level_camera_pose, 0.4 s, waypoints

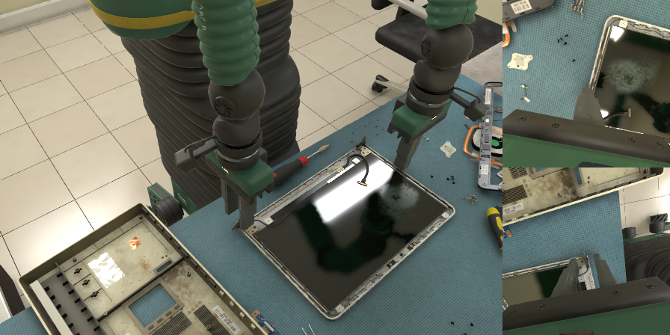R -16 613 453, 0 100 0, -64 0 77, 30. L 302 633 597, 0 100 0, -77 0 -64, 0. Camera 659, 1 74 67, 100 -1 0
R496653363500600500436500577030 L576658399500600500423500436000

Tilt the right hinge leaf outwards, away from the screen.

R496657363500600500436500577030 L576661399500600500423500436000
